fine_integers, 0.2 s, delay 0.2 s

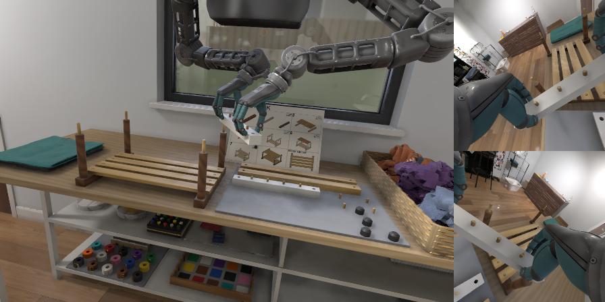R 54 -64 253, 0 -1 -100, 51 -86 1, 31, tips 15 20 125, 21 65 125, 4 65 125, -12 65 122. L 236 43 253, -1 -1 -100, -50 87 0, 31, tips 15 -23 124, 20 -68 125, 4 -69 125, -13 -69 122. Base. Camera 987 134 426, -93 -19 -31, -22 97 8
5355,-6434,25338,30177,8237,-57,3064,1499,1957,12457,2063,6497,12547,396,6545,12503,-1209,6515,12187,23594,4330,25334,8087,-30253,76,3080,1478,-2282,12450,2024,-6830,12548,368,-6892,12501,-1278,-6910,12152,0,0,0

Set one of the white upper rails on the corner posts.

3926,-7747,25731,31079,3477,-61,1572,1627,4355,11860,2023,5199,12141,419,5973,12307,-1248,6188,12091,24572,-2961,25821,3539,-31083,192,1611,1689,-4480,11862,2051,-5741,12251,397,-6241,12304,-1249,-6534,12066,-1,-12,0
